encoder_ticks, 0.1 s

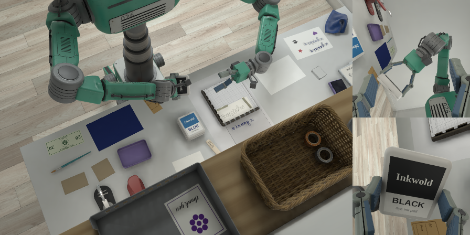R joints 107 21 61 105 -40 -42 -9, 393 11 119, -32 53 -79, 79 -32 -53, 83. L joints 57 53 114 100 -20 -48 0, 499 138 207, -1 -100 0, 0 0 100, 102. Torso joints 243. Base. Camera 970 -370 1368, -33 23 -92, 48 87 4
3265,2292,2740,3242,1591,1570,1941,83,2694,2647,3346,3182,1818,1506,2050,102,243,0,0,2048

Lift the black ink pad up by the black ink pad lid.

3209,2354,2789,3231,1666,1579,1927,71,2694,2647,3347,3182,1818,1505,2049,102,243,0,0,2048
